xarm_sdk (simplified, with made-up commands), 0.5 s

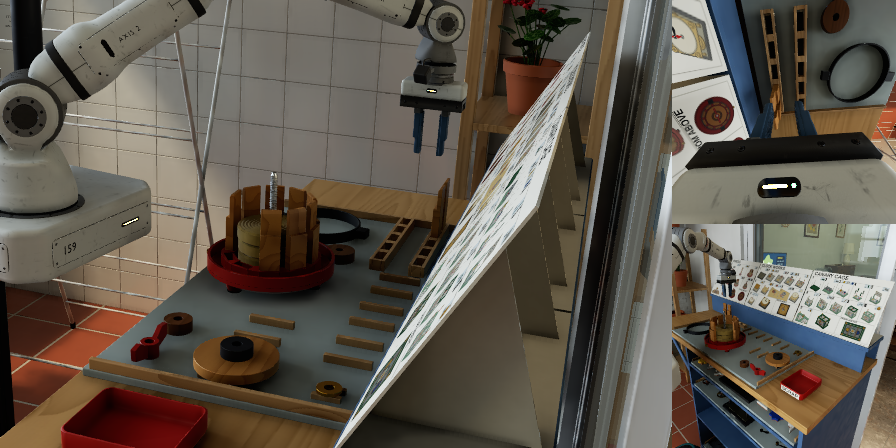R 606 416 206, 0 0 -100, -99 -15 0, 30. Base. Camera 1110 -1098 604, -39 86 -33, 90 43 6
arm.set_servo_cartesian([605.9, 416.4, 205.6, -179.9, -0.3, -81.5])
arm.set_gripper_position(232)
base.move(0.0, 0.0, 0.0)

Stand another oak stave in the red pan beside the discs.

arm.set_servo_cartesian([629.1, 447.3, 155.4, -179.5, 0.0, -81.5])
base.move(0.1, 0.0, 0.0)
